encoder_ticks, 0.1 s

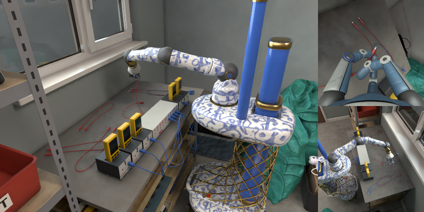R joints -25 72 -60 56 24 55 136, 731 -127 925, 21 -57 -79, -83 -53 16, 11, tips 0 -5 142, -18 -11 96, -6 14 146. Torso joints 529. Base. Camera -153 1174 1501, 42 -78 -47, -89 -46 -4
1765,2866,1366,2680,2325,2673,3599,11,0,-5,142,-18,-11,96,-6,14,146,529,0,0,2048

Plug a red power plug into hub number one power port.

1765,2866,1366,2679,2325,2673,3599,11,0,9,132,-18,-11,95,4,-9,136,529,-5,11,2048
